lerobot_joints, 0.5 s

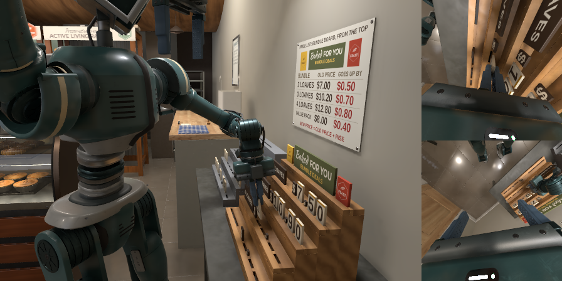R joints 144 29 -97 104 -39 98 -104, 301 -81 1343, 0 0 -100, 0 100 0, 110. L joints 43 49 -61 124 53 -92 3, 385 184 945, 17 -3 -98, 86 50 13, 5. Torso joints 493. Base. Camera 571 -542 1288, -41 89 -22, 91 42 0
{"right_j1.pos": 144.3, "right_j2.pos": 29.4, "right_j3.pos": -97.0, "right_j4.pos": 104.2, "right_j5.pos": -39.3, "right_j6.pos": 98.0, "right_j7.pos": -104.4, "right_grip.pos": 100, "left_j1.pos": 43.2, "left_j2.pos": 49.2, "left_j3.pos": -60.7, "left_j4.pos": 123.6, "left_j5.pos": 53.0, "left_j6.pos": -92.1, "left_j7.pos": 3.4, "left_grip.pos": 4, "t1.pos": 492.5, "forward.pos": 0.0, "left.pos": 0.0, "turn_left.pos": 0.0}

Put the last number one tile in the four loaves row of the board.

{"right_j1.pos": 144.3, "right_j2.pos": 29.4, "right_j3.pos": -97.0, "right_j4.pos": 104.2, "right_j5.pos": -39.3, "right_j6.pos": 98.0, "right_j7.pos": -104.4, "right_grip.pos": 100, "left_j1.pos": 42.6, "left_j2.pos": 49.2, "left_j3.pos": -61.2, "left_j4.pos": 123.1, "left_j5.pos": 51.8, "left_j6.pos": -91.3, "left_j7.pos": 3.4, "left_grip.pos": 0, "t1.pos": 492.5, "forward.pos": 0.0, "left.pos": 0.0, "turn_left.pos": 0.0}
